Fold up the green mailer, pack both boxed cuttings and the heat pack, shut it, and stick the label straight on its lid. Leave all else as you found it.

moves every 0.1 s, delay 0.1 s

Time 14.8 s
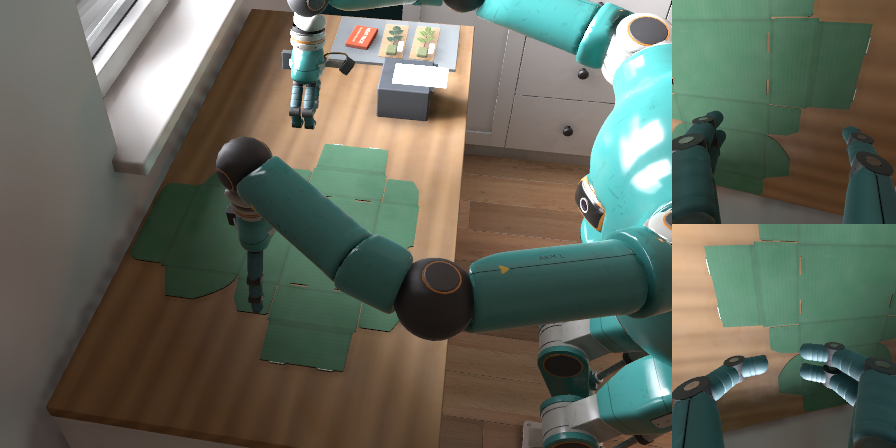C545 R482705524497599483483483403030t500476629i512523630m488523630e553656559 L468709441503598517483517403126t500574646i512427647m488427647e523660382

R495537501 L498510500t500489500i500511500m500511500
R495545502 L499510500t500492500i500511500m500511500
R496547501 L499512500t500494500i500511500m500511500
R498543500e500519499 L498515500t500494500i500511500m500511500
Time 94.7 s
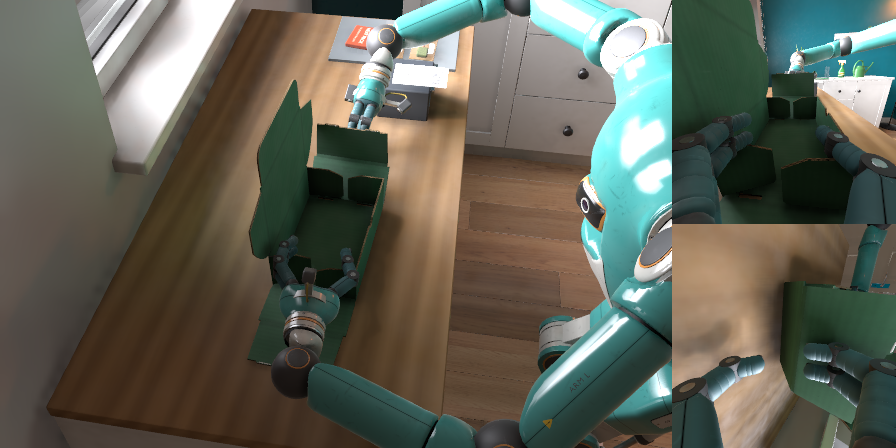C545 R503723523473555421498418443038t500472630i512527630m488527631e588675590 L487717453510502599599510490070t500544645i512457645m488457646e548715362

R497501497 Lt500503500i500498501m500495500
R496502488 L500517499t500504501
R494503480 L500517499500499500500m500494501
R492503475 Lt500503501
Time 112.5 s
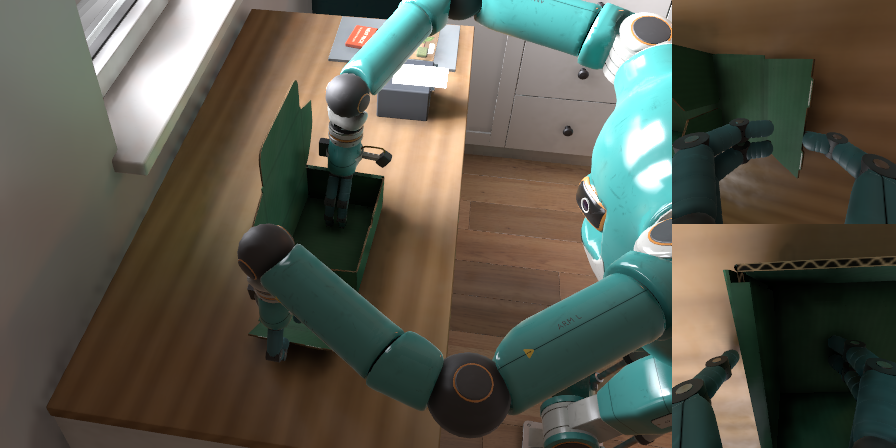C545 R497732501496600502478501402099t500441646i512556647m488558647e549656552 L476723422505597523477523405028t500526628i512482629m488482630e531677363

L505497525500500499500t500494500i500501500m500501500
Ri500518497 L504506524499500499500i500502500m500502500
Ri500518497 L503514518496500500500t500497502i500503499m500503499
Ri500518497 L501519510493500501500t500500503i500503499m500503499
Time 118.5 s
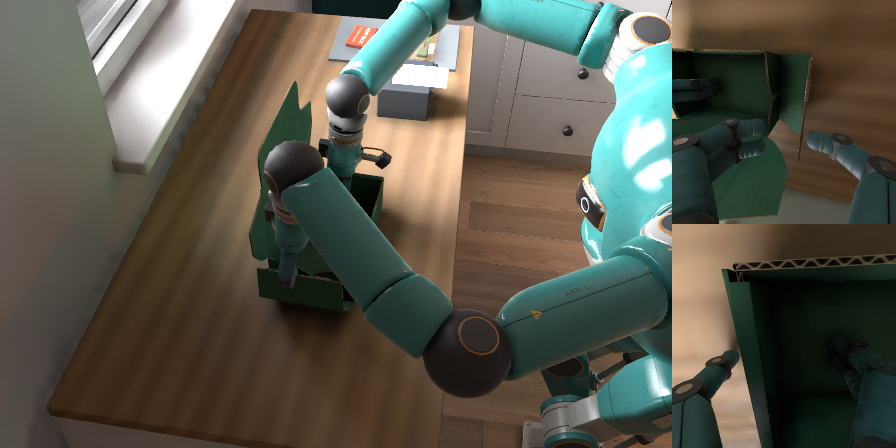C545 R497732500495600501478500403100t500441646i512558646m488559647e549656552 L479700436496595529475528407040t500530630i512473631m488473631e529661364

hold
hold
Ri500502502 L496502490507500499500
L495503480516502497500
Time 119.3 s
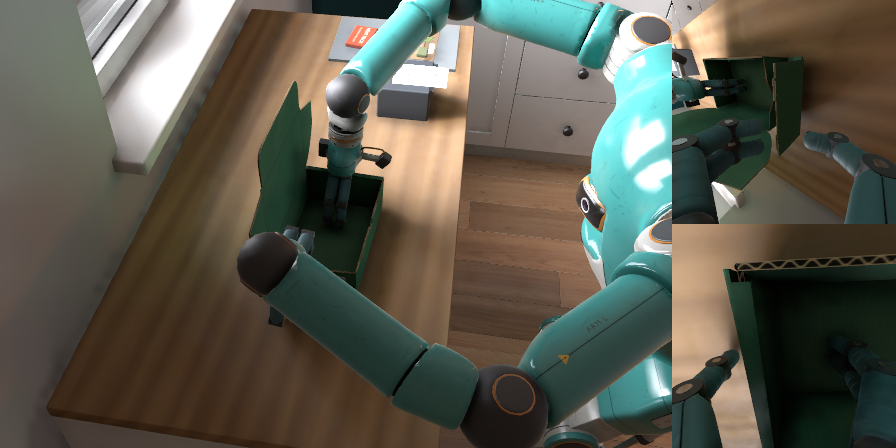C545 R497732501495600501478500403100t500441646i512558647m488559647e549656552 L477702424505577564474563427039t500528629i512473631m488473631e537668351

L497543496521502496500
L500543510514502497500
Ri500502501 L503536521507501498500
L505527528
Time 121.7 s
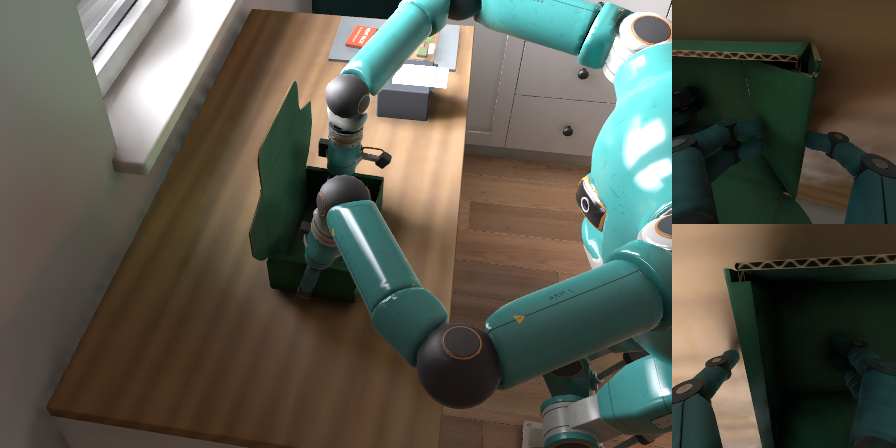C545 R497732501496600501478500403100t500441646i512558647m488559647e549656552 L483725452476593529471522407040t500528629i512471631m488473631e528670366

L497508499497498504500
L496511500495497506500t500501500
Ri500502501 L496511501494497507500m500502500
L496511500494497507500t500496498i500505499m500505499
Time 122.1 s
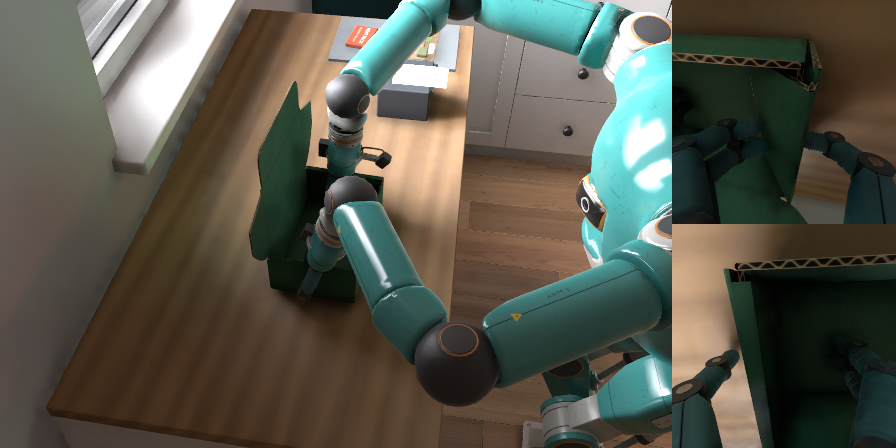C545 R497732501496600501478500403100t500441646i512558646m488559647e549656552 L482728452467592522473513405036t500527629i512472631m488477630e527671368

L496511500494497507500t500495498m500504499
L496511500494497507500m500504499
L496511500495498507500t500497499i500503499m500504499
L496509499496498506500t500497499i500503499m500505499
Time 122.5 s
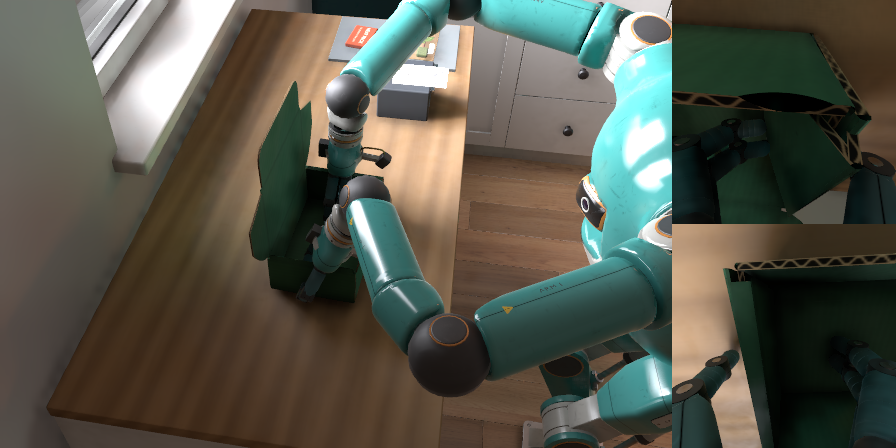C545 R497732501496600502478500403100t500441646i512558646m488559647e549656552 L481732452458590514476504403028t500522628i512476630m488479630e526672371

L497507498t500496499i500503499
Lt500496500i500503500m500506499
Ri500501502 L497504498t500495500i500504500m500507499
L497504498t500495499i500504499m500508498
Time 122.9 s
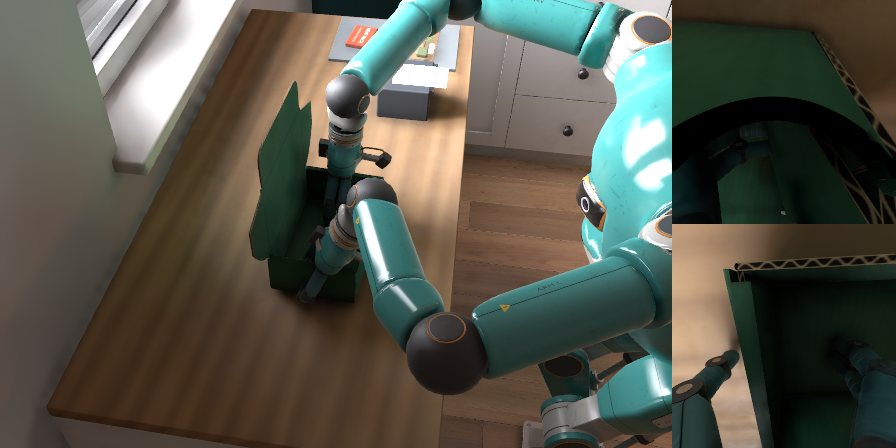C545 R497732501495600502478501403100t500441646i512558646m488559647e549656552 L481733452454588511477500403024t500520627i512478629m488480629e526673372

Lt500495499i500505499m500508498
Lt500494499i500505499m500509497
Lt500494499i500505499m500509497
Lt500493498i500506498m500510496
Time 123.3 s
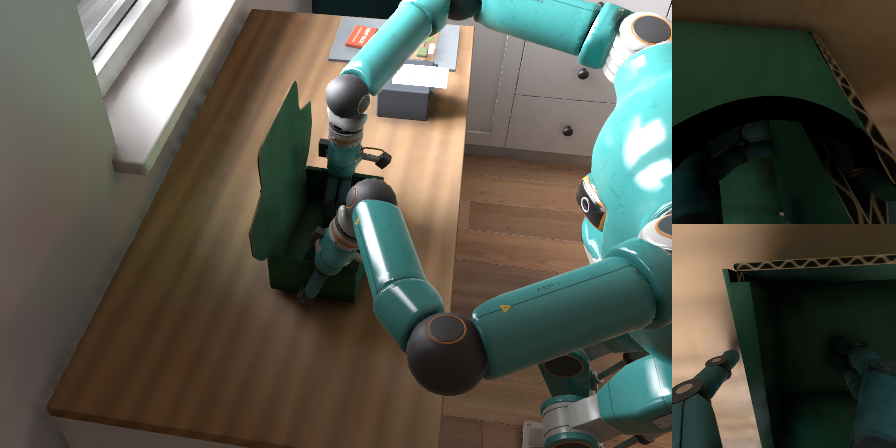C545 R497732501495600502477500403100t500441646i512558646m488559647e549656552 L481733451454588511477500403021t500518627i512480629m488482630e526673372

Lt500493498i500506498m500511496
Lt500492497i500507497m500511495
L498503499
L498503498t500491497i500507497m500512494
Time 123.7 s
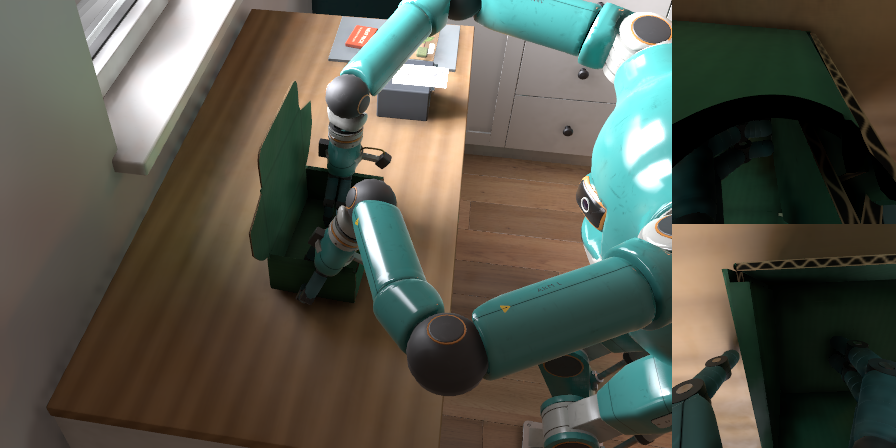C545 R497732500495600502478500403100t500441646i512558646m488559647e549656552 L481733451454588511477500403018t500517627i512482629m488483630e526673372

hold
L498502498t500491498i500508497m500513494
L498502498
L498502498t500491497i500509496m500514492
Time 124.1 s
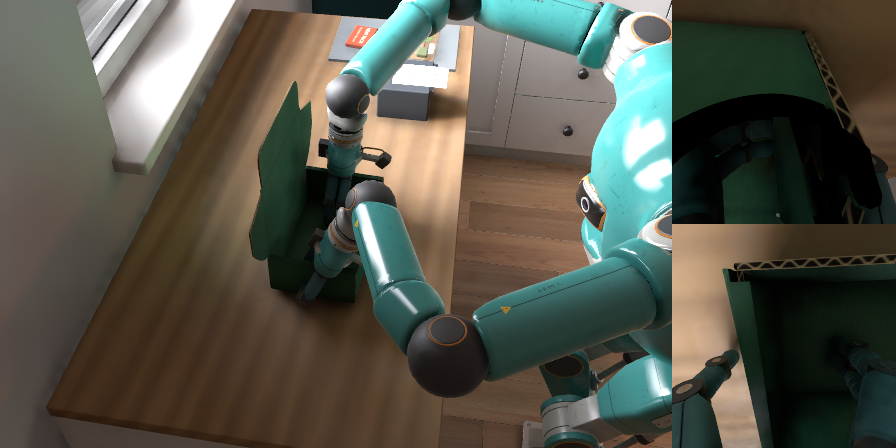C545 R497732501496600501478500403100t500441646i512558646m488559647e549656552 L480733450454588511477500403014t500515626i512483629m488484631e526673371

L498502498t500490497i500510496m500515492
L498502498
Lt500490496i500510495m500516491
L498502499t500490496i500511495m500517490
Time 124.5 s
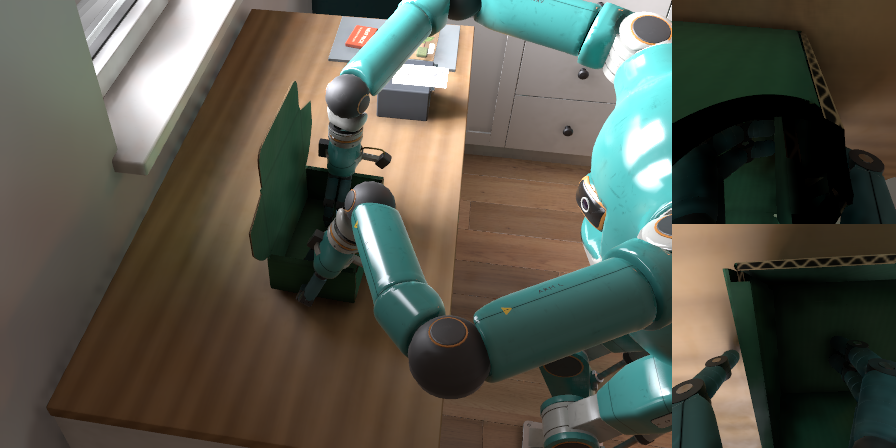C545 R497732501496600501478500403100t500441646i512558646m488559647e549656552 L480733450454588511477500403011t500512627i512485630m488485631e526673371

hold
Lt500489495i500512494m500518489
hold
Lt500488494i500512493m500519488
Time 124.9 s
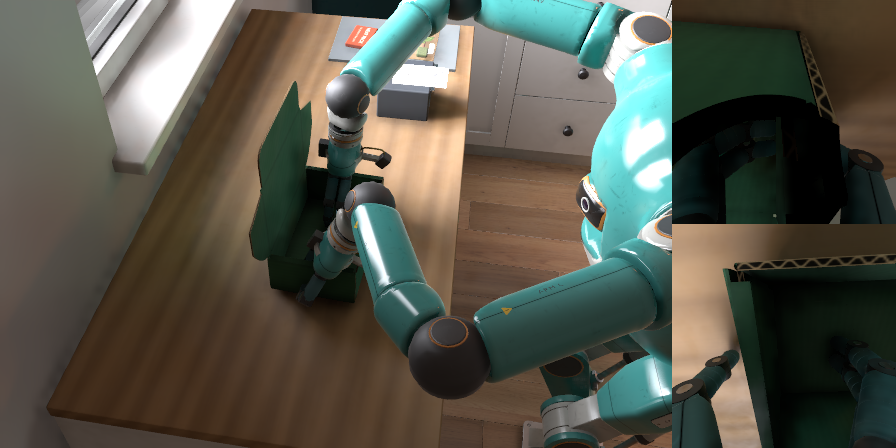C545 R497732501496600501478500403100t500441646i512558646m488559647e549656552 L480733450454588511477500403009t500512626i512486630m488487631e526673371

L498501500500500506500
L498499500500500513500t500487494i500512493m500519487
L498498500500500516500
L498499501501500515500t500485493i500512493m500520486e501503498
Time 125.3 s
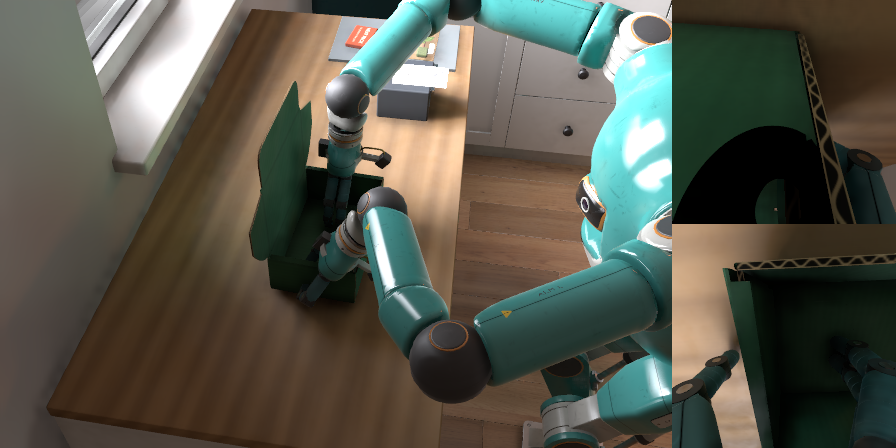C545 R497732501496600501478500403100t500441646i512558646m488559647e549656552 L480733449444582510477496403005t500511627i512488629m488489631e527674370

L498503501502500511500t500488494i500510495m500518488
L498508500502500507500i500509495m500517489
L498510499t500485490i500510495m500517488
L498510499501501505500t500483488i500511493m500518486
Li500511494
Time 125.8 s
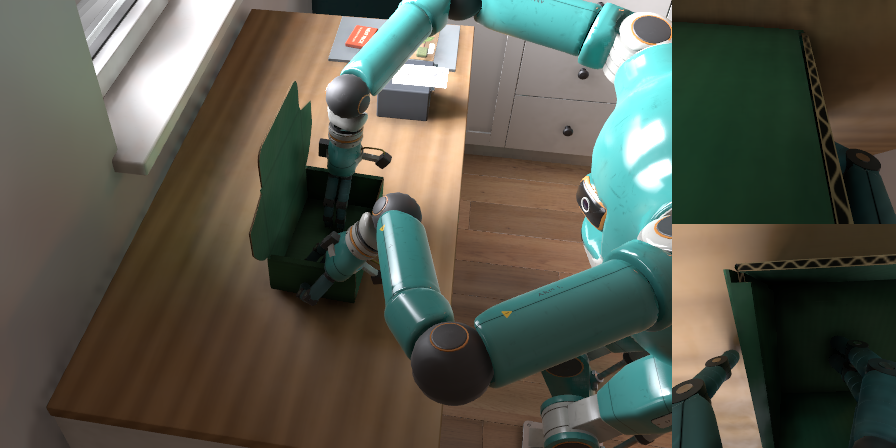C545 R497732501495600501477500403100t500441646i512558646m488559647e549656552 L480732450437577511477495403004t500511629i512490629m488491630e527674369

hold
Lt500484489i500510494m500518487
L498513499t500487492i500507496m500515489
L497515499501501507500t500489494i500505498m500513491
L497518498t500490494i500505497m500510495
L497521498502501508500t500491494m500509495
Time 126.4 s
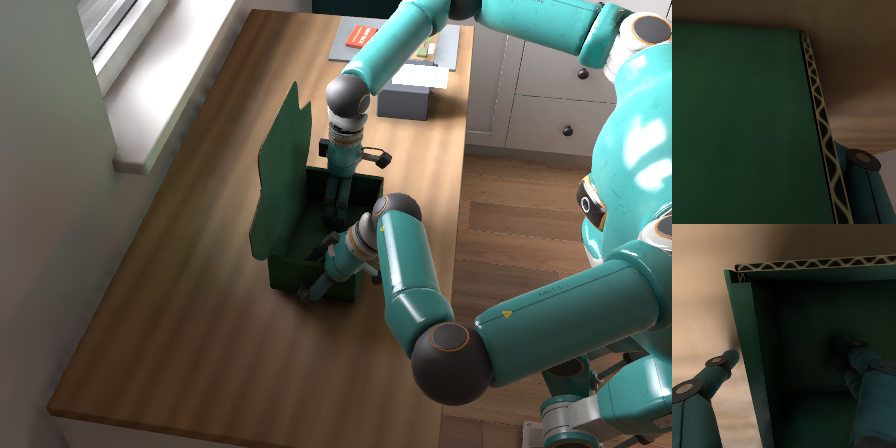C545 R497732501495600502477500403100t500441646i512558646m488559647e549656552 L480732450436576511477495403004t500511629i512490629m488491630e527674370

L497523497t500492495i500504498
L497525497502501508500i500503498m500508496
L497526497t500492496
L498527496502501507500t500493497m500507496
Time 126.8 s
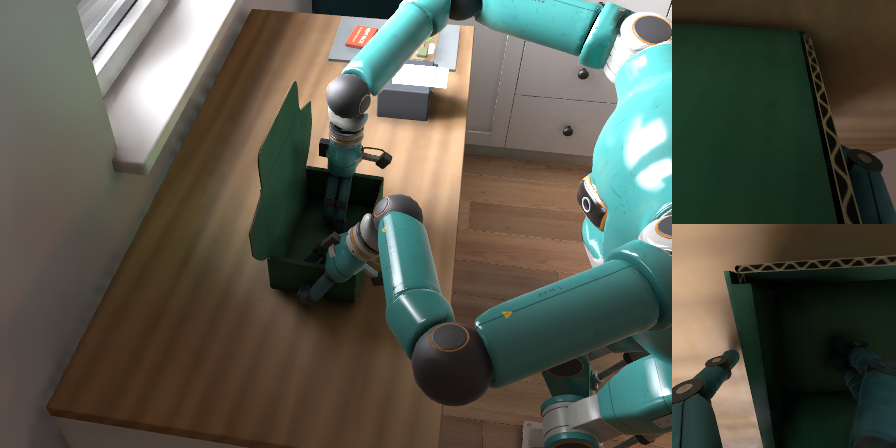C545 R497732501495600502477501403101t500441646i512559646m488559647e549656552 L480732450435575511477494403005t500512628i512490629m488491631e527675370

Ri500500502 L498528496
hold
L499528496503501506500
hold
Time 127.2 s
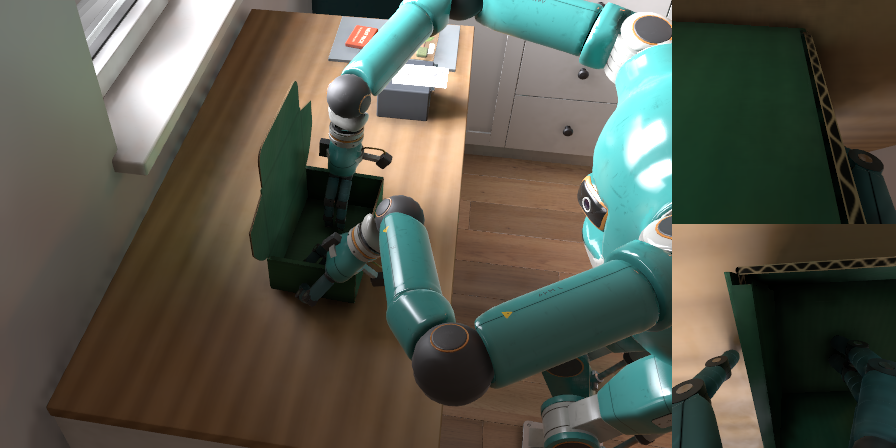C545 R497732501495600502477501403101t500441646i512559647m488559647e549656552 L479732450434574511477494403005t500512628i512490629m488491631e527675370

Li500502499
hold
L499528496t500494498m500505497
R500514501 L499523496502500504500t500498499i500501500m500502499
R500513501i500499502 L499516498501500503500t500501500i500499500m500499500
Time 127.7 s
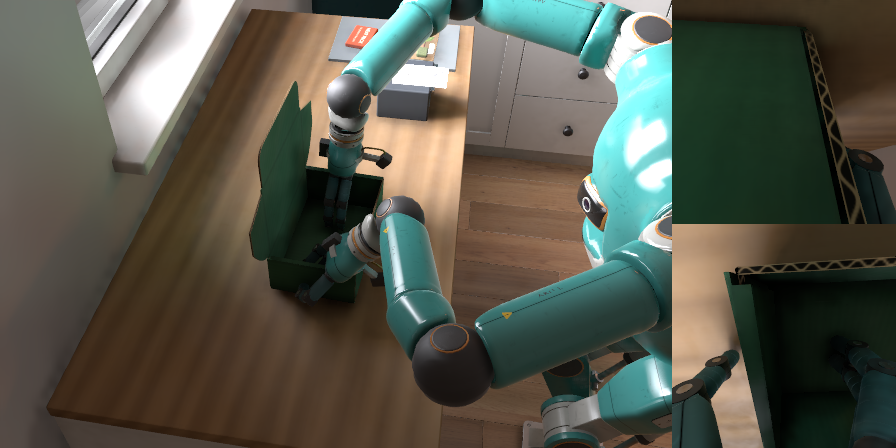C545 R497732501495600502477501403101t500441646i512559647m488559647e549656552 L480732450434575510478494403006t500513628i512490629m488491631e527675370

R500512500 L498509499501501503500t500502500i500498500m500498500
L497502500501501504500t500503500i500496500m500497500
L497500500t500504500i500495500m500496500
Ri500500501 L498501500501501502500t500510502i500490501m500488500
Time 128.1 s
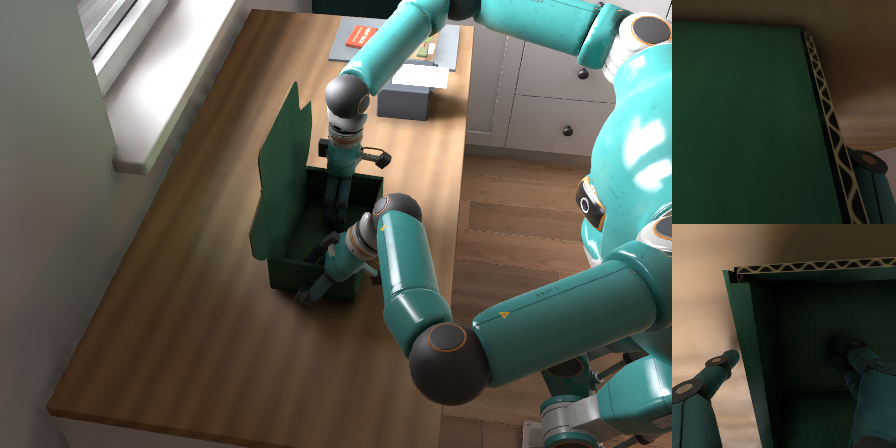C545 R497732500496600502477501403100t500441646i512558647m488559647e549656552 L479732450435576510478494403011t500516628i512487629m488489631e527675370

L499496498501500496500t500507501
L499488496500500489500i500493501
L499476497499500481500
R501513502 L499468500498499475500t500501500
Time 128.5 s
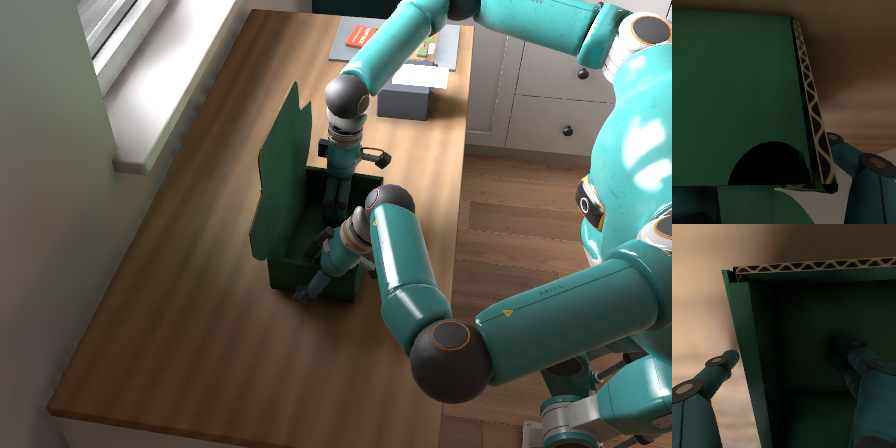C545 R497732500496600503477502403100t500441646i512558647m488559647e549656551 L480728449444582510477496403028t500523629i512478630m488478631e527672369

L499463502497499474500
Ri500500501 L499465502497500477500
L500477501498501486500e496484514
L500493500
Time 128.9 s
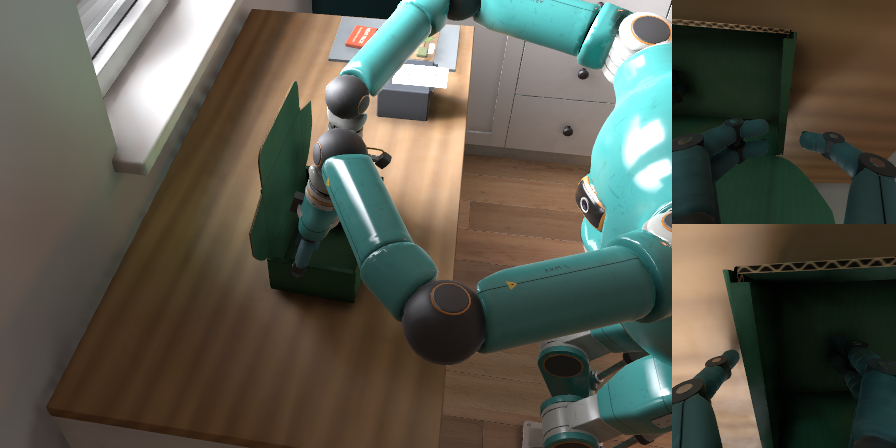C545 R497732501496600503477502403100t500441646i512558647m488559647e549656551 L480713449475597506477501403030t500524629i512477630m488477631e525662375

hold
hold
L495498491507499496500t500494500i500504500m500505500
L492493479515498492500
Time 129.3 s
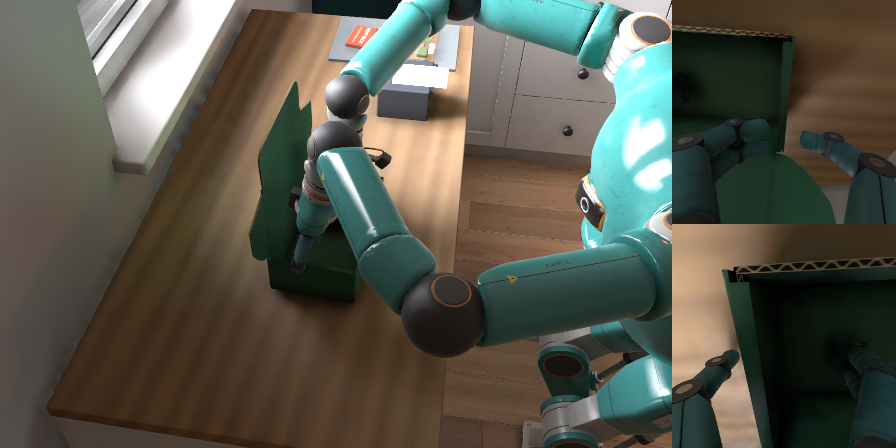C545 R497732501496600503477502403100t500441646i512558646m488559647e549656551 L481712449477597507476501403030t500524629i512477630m488477631e524660376

L488488466523497489500i500504500m500505500
L486484460528497487500t500497500i500504500m500505500
L484482457531497486500i500504500
L482483459531497486500t500498500
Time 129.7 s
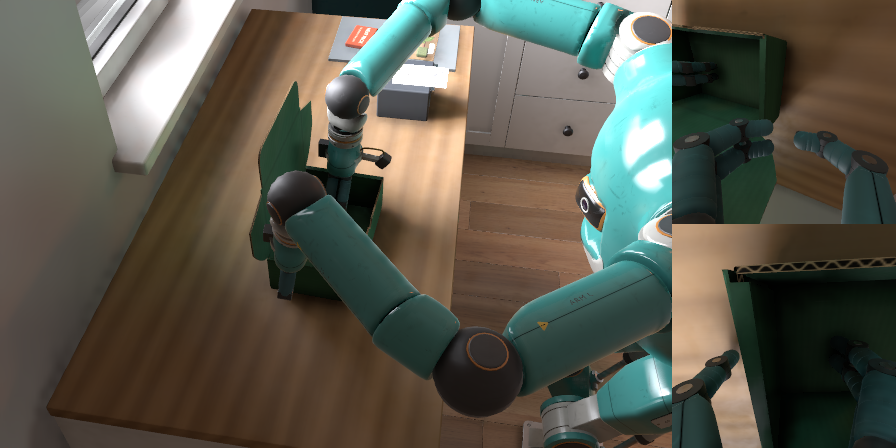C545 R497732501496600503477502403100t500441646i512558646m488559647e549656551 L475705432494589546486545412017t500518629i512483630m488484631e534664355

L477488470529496487500t500498498i500503499m500503498
L474495487526496488500t500499500i500501501m500501500
L468503507521495490500t500498499i500502499m500502499
L463509521517494492500t500501501i500499501m500499501
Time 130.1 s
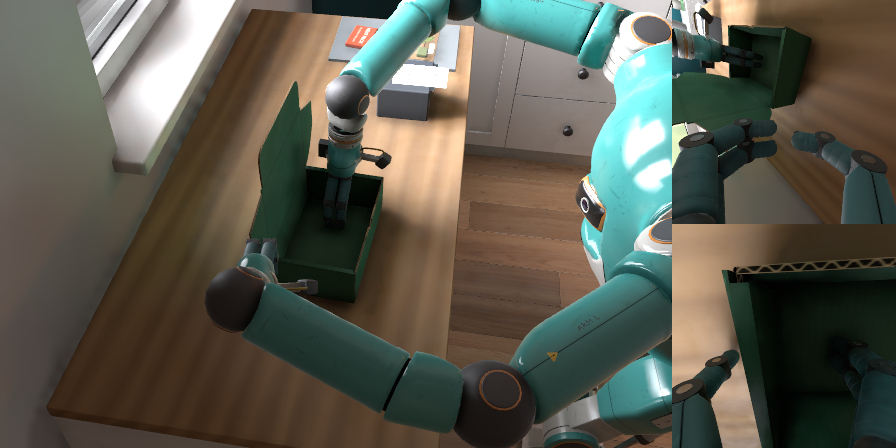C545 R497732500496600503477502403100t500441646i512558646m488559647e549656551 L465702425504565576502576435013t500516629i512485630m488486630e533672357

L464512529514494492500t500500501i500500501
L469512530512495493500
L484508529507496496500
L499505527e499505504
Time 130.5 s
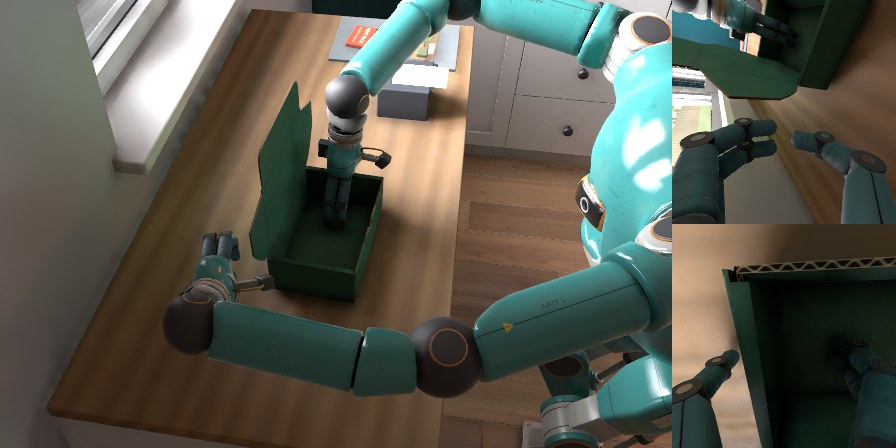C545 R497732501496600503478502403100t500441646i512558646m488559647e549656551 L454705437504550586513585450014t500516630i512485631m488485631e526677374

Ri500499502 L507503523500499500500e503504492
L508502520e503503493
L504502512
hold
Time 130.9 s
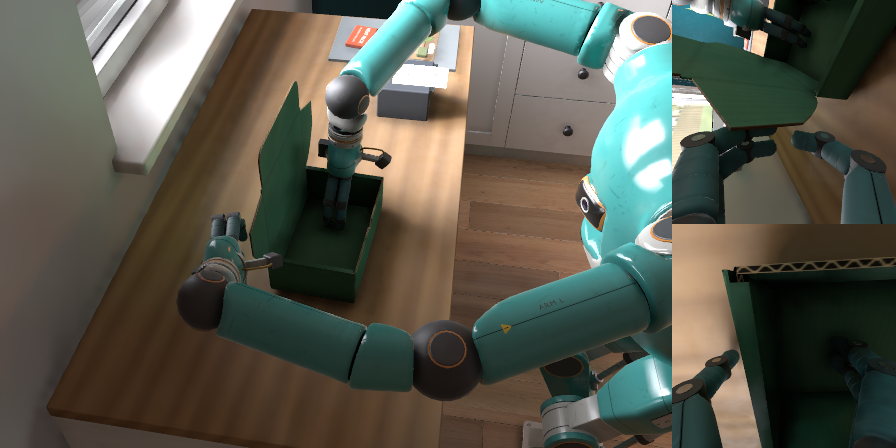C545 R497732500496600503477502403100t500441646i512558647m488559647e549656551 L456705447503550587514586450014t500516630i512485631m488485631e526679374

hold
hold
L514501491
R501514501 L529501483
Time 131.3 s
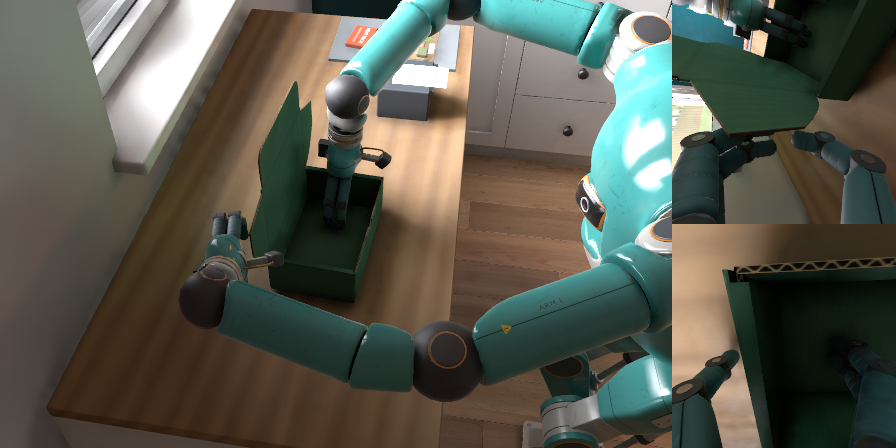C545 R497732501496600502477501403100t500441646i512558647m488559647e549656551 L457706447503550587514586451014t500516630i512485631m488485631e526679374

R501514501 L531502484500500501500
L524504493500501502500i500500499
L520504499500501503500e513499478
L518502503500501505500
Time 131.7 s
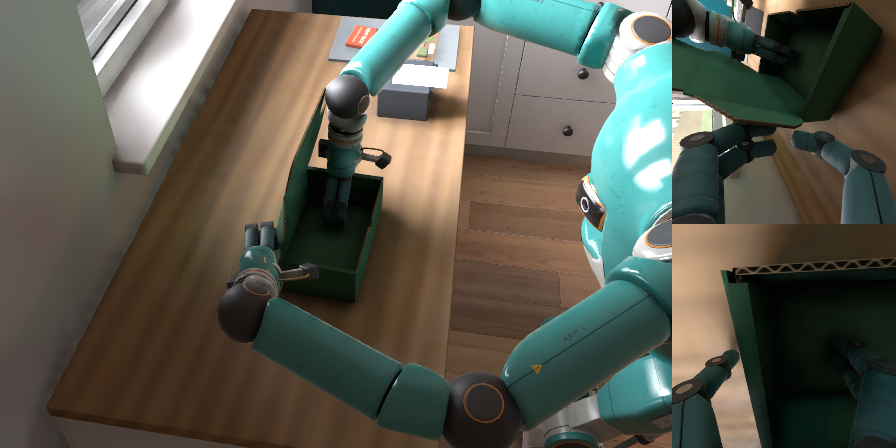C545 R497732500496600502478501403100t500441646i512558647m488559647e549656551 L469706442501550587512586450014t500516630i512484631m488485631e534681358

L517501508500500506500i500501499
L516499515500499507500
L513497523499498510500
Ri500500501 L509496530499498512500
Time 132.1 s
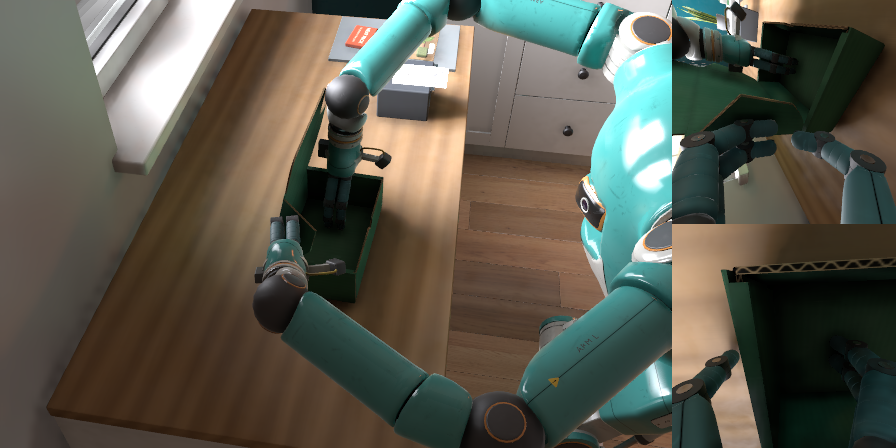C545 R497732500496600502478501403100t500441646i512558647m488559647e549656552 L476705446495550586503587450013t500516630i512486630m488485631e539680351

L501496533499499513500
L494498533499499512500e490497513
L489500531499498510500
L485502528499498509500m500498501
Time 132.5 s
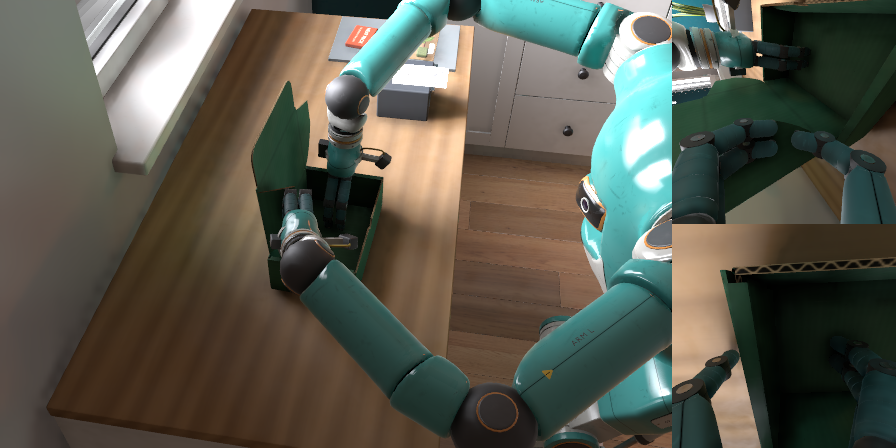C545 R497732500496600502478501403100t500441646i512558646m488559647e549656551 L476704459484549585489585449013t500516630i512486630m488486630e537679353

L482503521500498506500
L481504516500498503500
L485503509m500497501
hold
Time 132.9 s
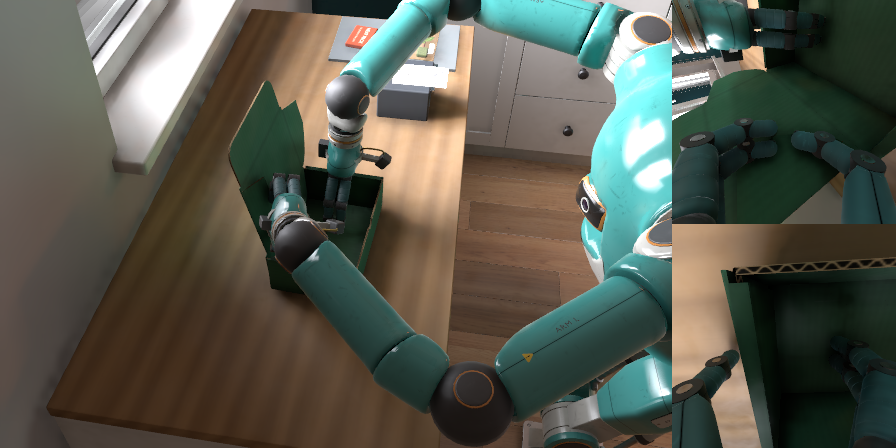C545 R497732500496600502477501403100t500441646i512558646m488559647e549656551 L470704468478548585484584448013t500516630i512486630m488486630e532681361

L507502494m500497502
Ri500500502 L521501486499500500500
L528500478494502499500e514483473
L530498475488504498500e512473476
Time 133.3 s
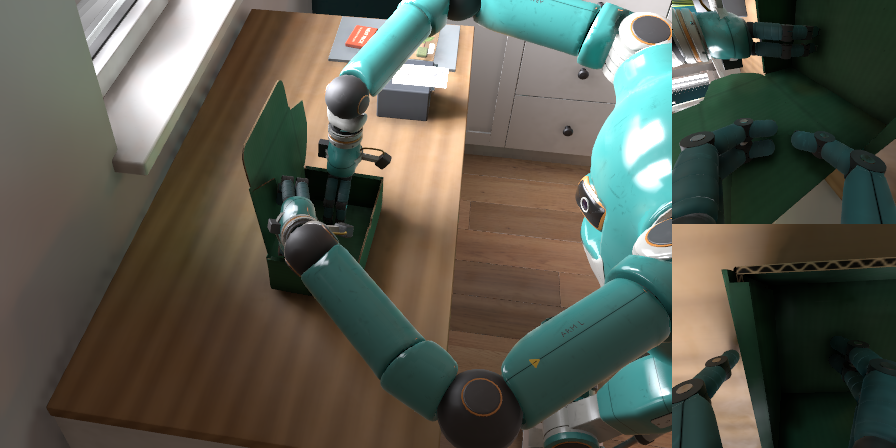C545 R497732500496600502478501403100t500441646i512558646m488559647e549656552 L475704464478549584483583447015t500516630i512486630m488483631e534680357

L527496474480507497500
L523495472474510496500
L519493473472511496500m500501500
Ri500499503 L517494475474510496500
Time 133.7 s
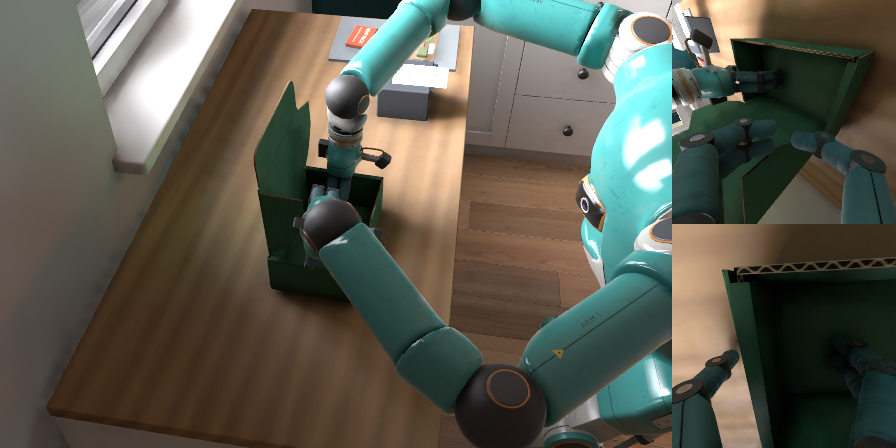C545 R497732500496600502478501403100t500441646i512558646m488559647e549656552 L488702451490577563478560423015t500516630i512486630m488483631e536665352

L514495480479507497500m500502499
L509496486485505497500m500501499
L504499493492503498500
hold
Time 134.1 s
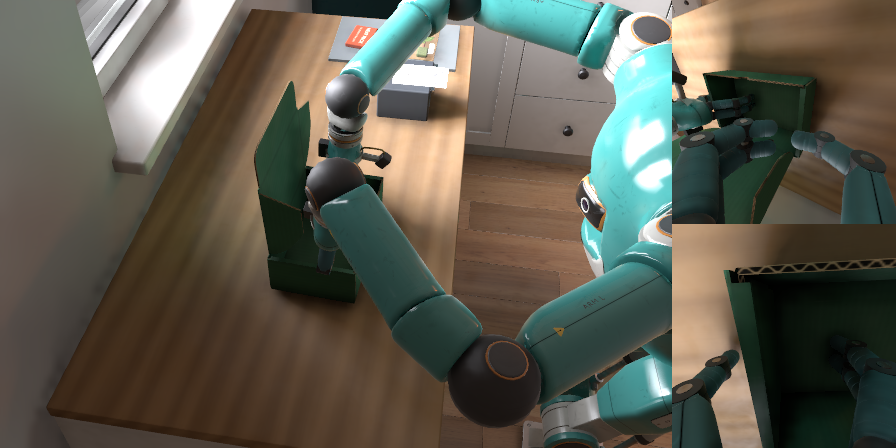C545 R497732500496600502478501403100t500441646i512558647m488559647e549656552 L493700444497589545473542414014t500516630i512486630m488485631e535660355

Ri500500501
hold
R501513502t500504500i500498500m500496500 L498502501499500500500t500504500i500495501m500496500
R502504503t500512500i500490500m500488500 L499503505497500500500t500513500i500487501m500487500
R502491504i500489500 L500505511495500500500
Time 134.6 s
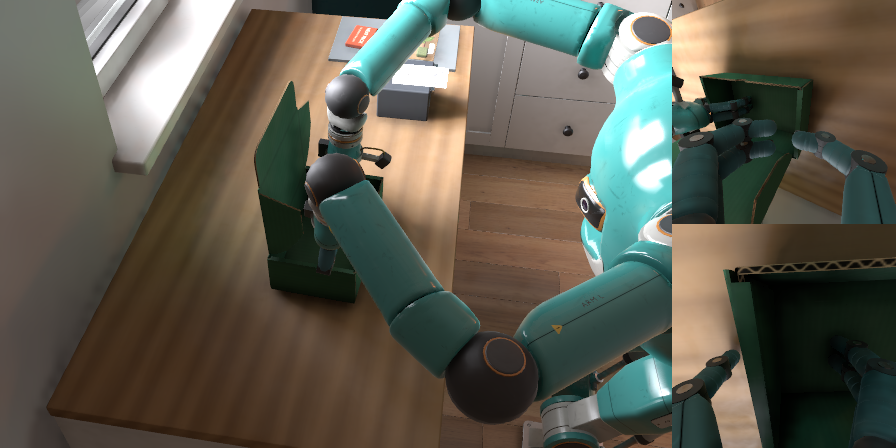C545 R497732501496600502477501403097t500443646i512559646m488556647e549656552 L493701444497590543473541413018t500518630i512483630m488483630e534660356

R502473506t500508500i500487500m500488498 L501506517492499500500i500491500e488496521
R501458506t500504500i500488496m500488492 L502508521490499501500e485495529
R502457511499500501500t500503499i500488490m500488487 L502509526488499501500e484495535
R502461518493501502500t500505497i500486485m500488487 L502511529487498501500e483495543
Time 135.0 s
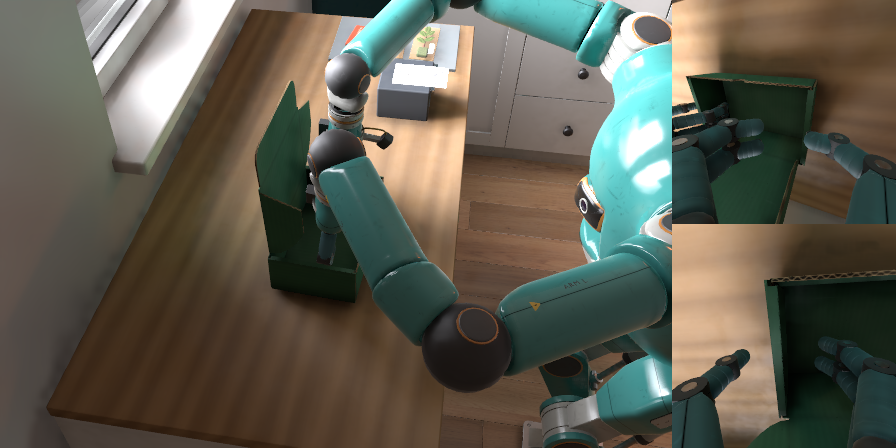C545 R498717504496600505477504403068t500454646i512540642m488537639e552648554 L493704453497596529474528407040t500529630i512472631m488472631e527658368

R503471529483504504500t500507492i500489488m500490491 L503512531486498501500e485496546
R504478538474506507500t500509489i500490494m500490496 L503512530486499501500e488495548
R504482544469507509500t500511487i500490498m500491499 L502514528486499501500
R504484544468506509500t500509491i500487499m500488500 L501517524487499501500
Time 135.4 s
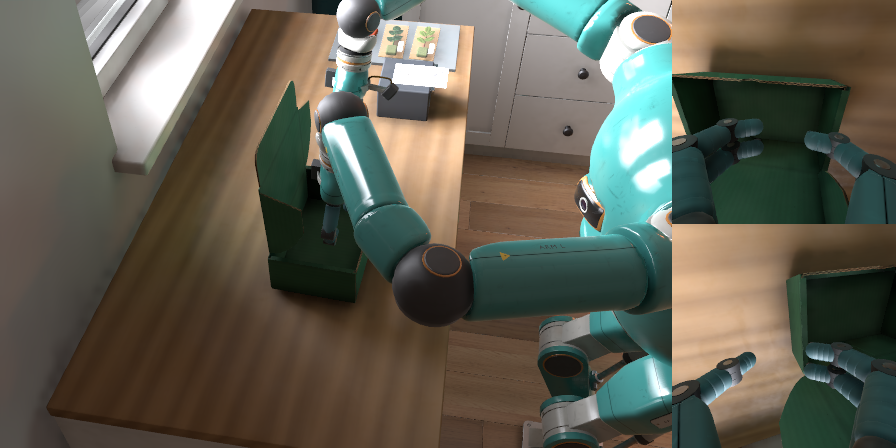C545 R499707516488597478472475407046t500463636i512528631m488526631e563647570 L494709465495599511476510404040t500529630i512472631m488472631e523656384

R502486542468506509500t500507496i500489500m500495500 L499522516492499500500
R496489537470507509500t500505499i500495500m500495500e542514527 L497526510
R486495526475507506500t500505500i500497500m500496500 L496530505
R475501514479506503500t500505500 L495530502
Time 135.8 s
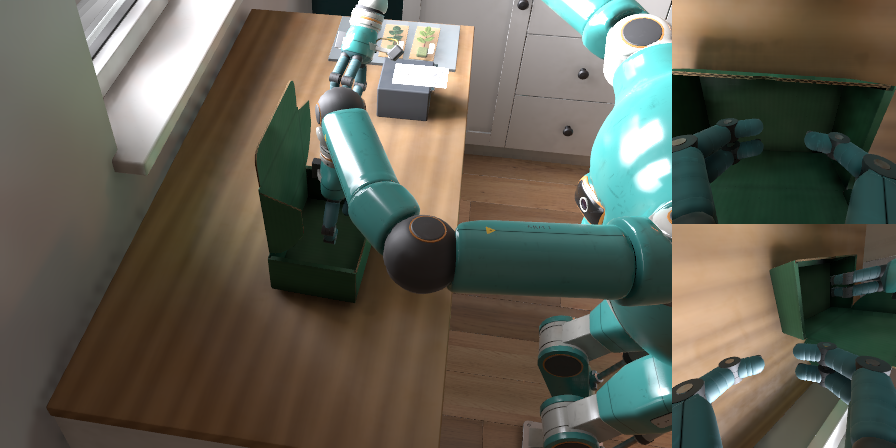C545 R497700533471572437469431435027t500473630i512517631m488517631e586655588 L494721471495600501477500403040t500529630i512472631m488472631e521661399

R464508502482505501500t500507500 L495529500
R457512494484505501500t500506500i500499500 L496526501
R460512489486505500500t500506500 L497522501
R466510486488505500500t500502500e476530482 L498518500
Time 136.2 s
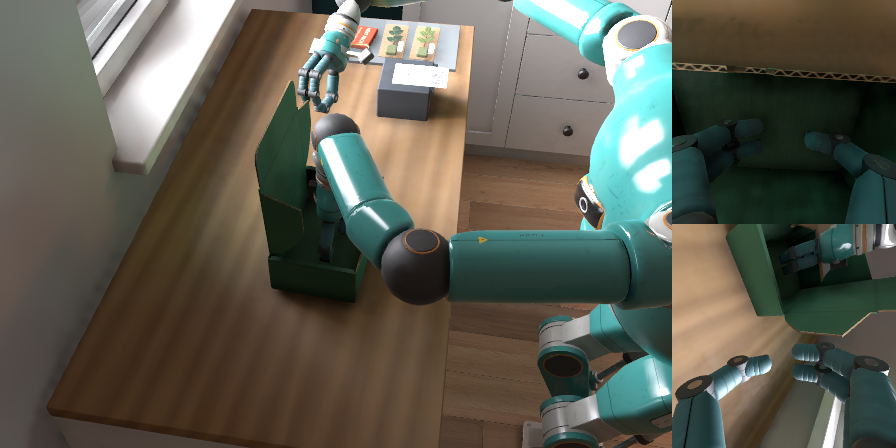C545 R482703532466556425466418454018t500480630i512516631m488515631e578664584 L492731471495600501477500403040t500529630i512472631m488472631e520666399

R479506481493503500500t500502499i500497499m500498499e483523486 L499514500
R491504476t500502500i500499500m500500499 L500513500
R497500476t500502500 L500511500
R499501478i500501500m500501500 L501512499
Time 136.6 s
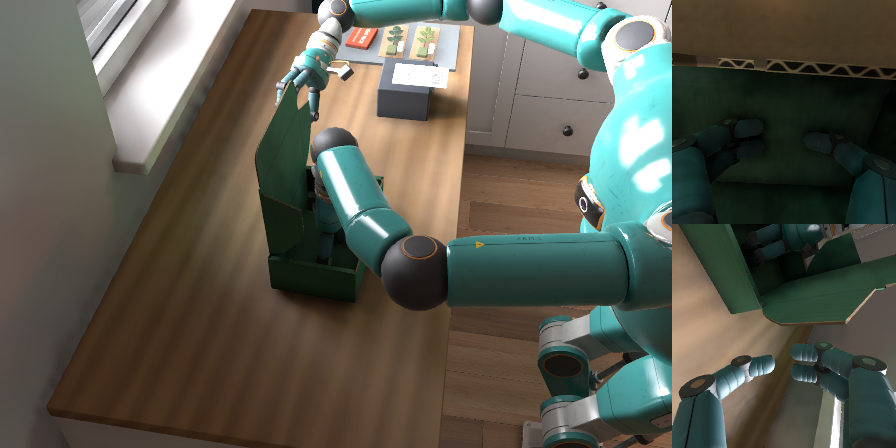C545 R474705523464550421465414462014t500483630i512514630m488514630e570673578 L492736472495600502477501403040t500529629i512472630m488472631e521669400

R499500488
R499501496 L500511499
hold
Li500499503
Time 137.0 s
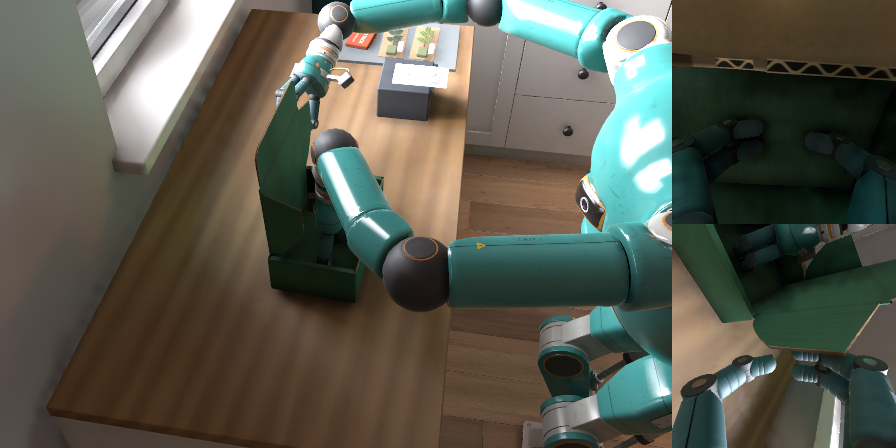C545 R474705518463550421465414462014t500483630i512515630m488515630e569673577 L492737472495600502477501403041t500530628i512473629m488473630e521670400

Lm500500502
Lt500499503
R499500501 Li500499504m500499502
hold
Li500498504
hold
R499501501
Li500498504
R508500500 L500512499
R524498498 L500514499
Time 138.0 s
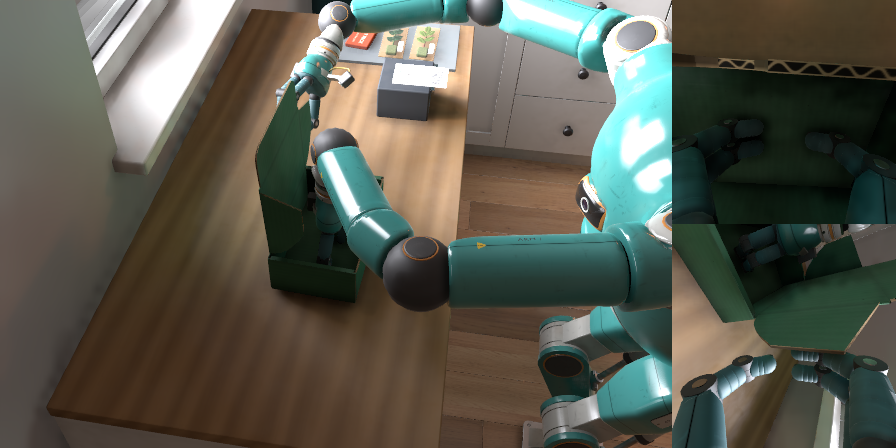C545 R475705519464550421465414462014t500483630i512515630m488515630e569673577 L492736472495600502477501403040t500529629i512472630m488472630e521670400

R532498497500500501500 Li500497504
R528501496501500502500 Lt500498502
R520503493502500502500e516492511 Lm500498501
R515501491502499504500e513492508 Li500497505m500498502e500502501
